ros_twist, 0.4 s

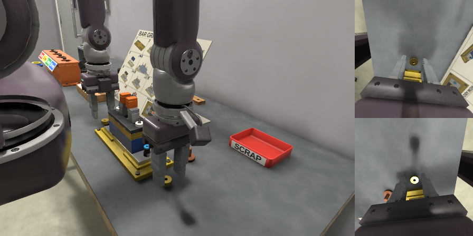R 298 -169 39, 0 1 -100, -100 -1 0, 40. L 291 180 38, 0 0 -100, 100 2 0, 40. Base. Camera 90 -442 317, 57 71 -42, 80 -60 6

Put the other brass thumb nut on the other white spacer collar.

right_twist: {linear: {x: 0.000, y: 0.000, z: -0.050}, angular: {x: 0.00, y: 0.00, z: 0.00}}
right_gripper: {position: 0.040}
left_twist: {linear: {x: 0.003, y: 0.001, z: -0.048}, angular: {x: 0.00, y: 0.00, z: 0.00}}
left_gripper: {position: 0.040}
cmd_vel: {linear: {x: 0.000, y: 0.000}, angular: {z: 0.000}}
